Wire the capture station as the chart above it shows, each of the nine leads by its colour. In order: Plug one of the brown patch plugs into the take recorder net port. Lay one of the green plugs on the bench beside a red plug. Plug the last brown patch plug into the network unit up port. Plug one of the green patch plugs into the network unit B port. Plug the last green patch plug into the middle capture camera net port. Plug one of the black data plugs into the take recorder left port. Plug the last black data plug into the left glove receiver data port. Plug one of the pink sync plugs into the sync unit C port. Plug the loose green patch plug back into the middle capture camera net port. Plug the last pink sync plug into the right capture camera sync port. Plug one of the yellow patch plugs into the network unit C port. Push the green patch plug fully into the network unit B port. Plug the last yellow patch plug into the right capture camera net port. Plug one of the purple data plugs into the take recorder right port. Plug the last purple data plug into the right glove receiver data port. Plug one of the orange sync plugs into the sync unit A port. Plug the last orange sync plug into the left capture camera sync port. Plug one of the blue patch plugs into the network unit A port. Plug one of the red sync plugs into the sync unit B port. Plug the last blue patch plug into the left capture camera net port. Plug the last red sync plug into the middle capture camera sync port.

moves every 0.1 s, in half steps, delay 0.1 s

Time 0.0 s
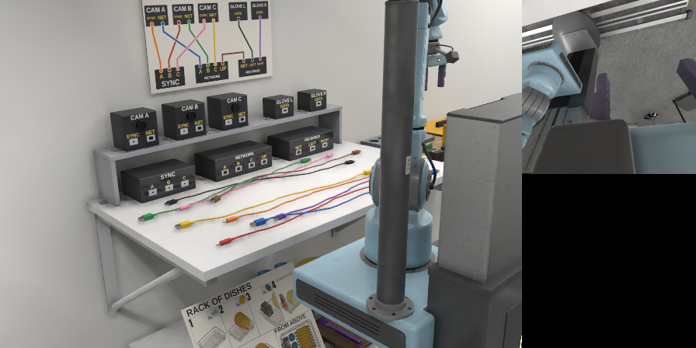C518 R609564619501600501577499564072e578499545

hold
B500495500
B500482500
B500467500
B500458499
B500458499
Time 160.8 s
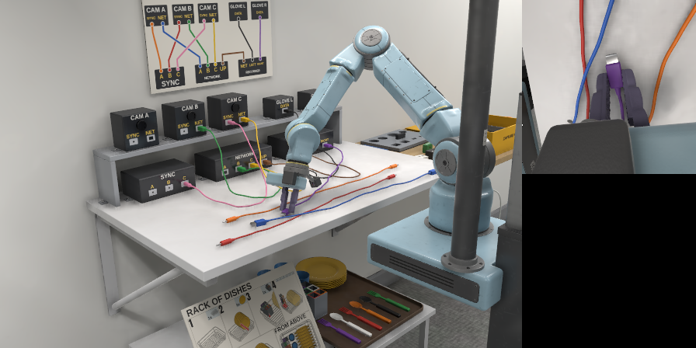C518 R511635582478591464416500554014e575535632

R514418537500530500500
R519412547500534500500
R521412555500538500500
R524424561500538500500
R528432566500538500500
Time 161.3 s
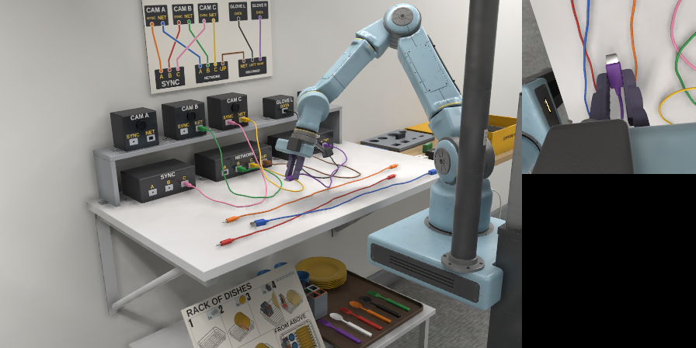C518 R515613593468591472433500574014e595520627

R533444576498538500500
R535454582498538500500e571480484
R537466590500538500500e563486486
R540476594500536500500e555488483
R544486600500536500500e547492485
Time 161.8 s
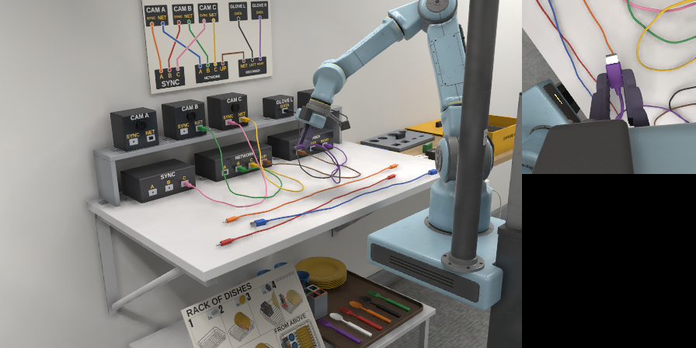C518 R525599614460590485464500593014e616512620

R546492605500538498500e539496490
R546494603500538500500e534498494
R546496603502538500500e528500496
R546496603502536500500e520500499
R546496603500536500500e516502501
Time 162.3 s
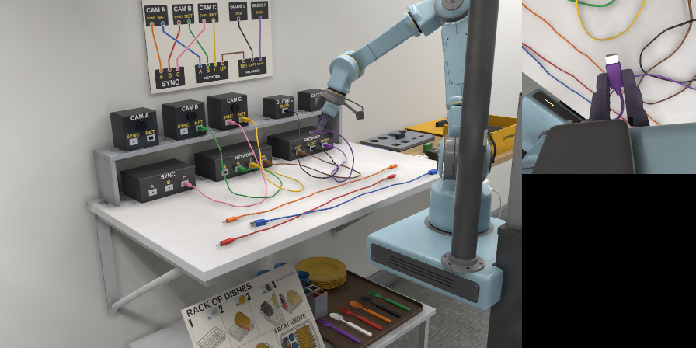C518 R537596640457590498496500600014e627511618

R546494601500536500500e512504505
R546494601500536498500e508506508
R546496603502538498500e503508512
R546496605502538500500e501510514
R548494603500538500500e499512518
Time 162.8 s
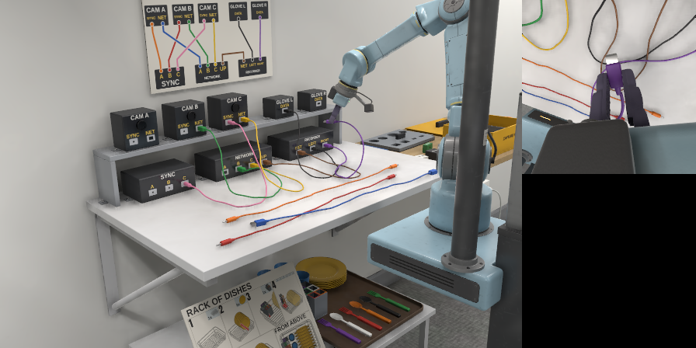C518 R551595671460591514534500594014e630513620

R548494603500538500500
R544496604502536500500
R540496606502536500500
R526496607500532500500
R511496610500528498500
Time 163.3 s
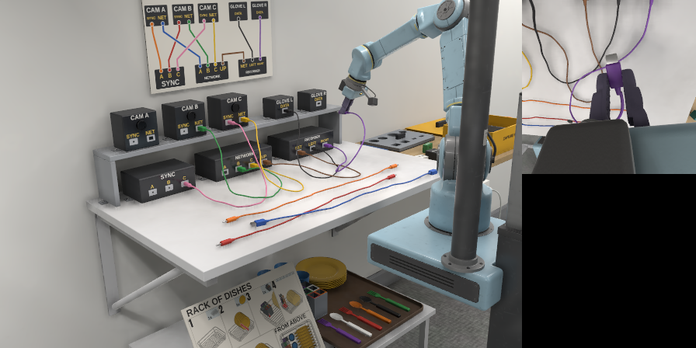C518 R564593699467590527564500577014e629518627

R486500609500522498500
R464502602502514500500
R449502589502508500500
R444502573
R451502553
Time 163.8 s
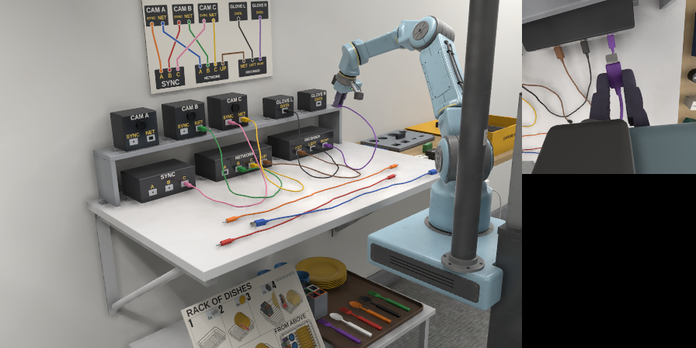C518 R560593728473591532577500564014e616533643

R466502536
R481500519
hold
hold
R500500498
